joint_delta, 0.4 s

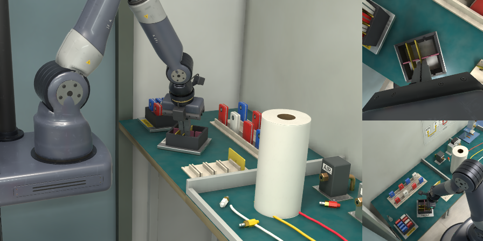R joints -6 34 115 36 21 105, 432 85 46, 21 23 -95, 74 -67 0, 1. Torso joints 468. Base. Camera -234 -1405 677, 38 86 -34, 92 -39 3

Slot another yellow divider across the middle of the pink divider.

R500498501499500501511 B500500500
